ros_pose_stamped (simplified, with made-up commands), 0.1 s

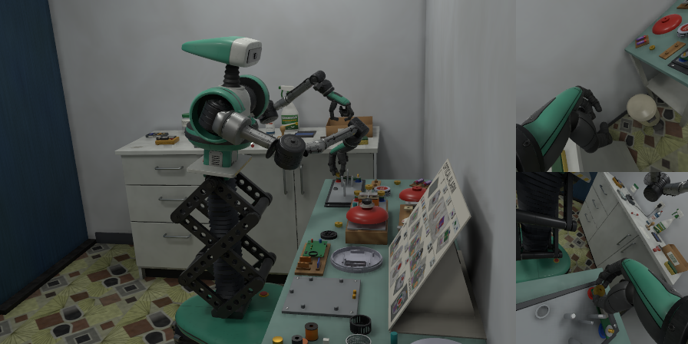R 444 57 47, 0 0 -100, -70 71 0, 20, tips 15 31 125, 24 66 125, 6 66 126, -10 40 66, -21 39 59. L 432 364 191, 0 0 -100, -100 9 0, 12, tips 18 -28 106, 18 -66 108, 6 -43 74, -10 -40 66, -22 -39 59. Base. Camera 647 -1959 648, -25 93 -28, 97 24 -7
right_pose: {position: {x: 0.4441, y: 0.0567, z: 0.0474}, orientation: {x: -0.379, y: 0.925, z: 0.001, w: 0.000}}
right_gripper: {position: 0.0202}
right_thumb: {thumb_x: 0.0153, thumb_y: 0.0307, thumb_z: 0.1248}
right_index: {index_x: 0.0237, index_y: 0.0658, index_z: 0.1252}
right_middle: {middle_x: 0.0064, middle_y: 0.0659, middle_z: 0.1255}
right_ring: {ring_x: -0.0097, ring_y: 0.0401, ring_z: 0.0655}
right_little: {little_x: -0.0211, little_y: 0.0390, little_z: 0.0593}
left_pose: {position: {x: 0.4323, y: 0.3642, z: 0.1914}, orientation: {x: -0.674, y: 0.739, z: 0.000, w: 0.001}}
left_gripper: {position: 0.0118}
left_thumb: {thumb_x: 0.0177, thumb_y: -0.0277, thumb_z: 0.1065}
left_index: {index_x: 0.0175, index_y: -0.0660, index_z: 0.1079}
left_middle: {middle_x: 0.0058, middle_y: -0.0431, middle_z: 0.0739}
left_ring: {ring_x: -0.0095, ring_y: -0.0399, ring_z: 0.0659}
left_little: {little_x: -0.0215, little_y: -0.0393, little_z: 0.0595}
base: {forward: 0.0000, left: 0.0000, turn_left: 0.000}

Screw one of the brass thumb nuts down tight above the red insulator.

right_pose: {position: {x: 0.4437, y: 0.0561, z: 0.0471}, orientation: {x: -0.187, y: 0.982, z: 0.000, w: 0.000}}
right_gripper: {position: 0.0026}
right_thumb: {thumb_x: 0.0163, thumb_y: 0.0447, thumb_z: 0.1208}
right_index: {index_x: 0.0227, index_y: 0.0608, index_z: 0.1242}
right_middle: {middle_x: 0.0063, middle_y: 0.0609, middle_z: 0.1235}
right_ring: {ring_x: -0.0097, ring_y: 0.0401, ring_z: 0.0625}
right_little: {little_x: -0.0210, little_y: 0.0390, little_z: 0.0573}
left_pose: {position: {x: 0.4318, y: 0.3632, z: 0.1921}, orientation: {x: -0.674, y: 0.739, z: 0.000, w: 0.001}}
left_gripper: {position: 0.0122}
left_index: {index_x: 0.0174, index_y: -0.0660, index_z: 0.1073}
left_middle: {middle_x: 0.0058, middle_y: -0.0432, middle_z: 0.0741}
left_ring: {ring_x: -0.0095, ring_y: -0.0398, ring_z: 0.0659}
left_little: {little_x: -0.0213, little_y: -0.0393, little_z: 0.0589}
base: {forward: -0.0001, left: 0.0000, turn_left: 0.000}
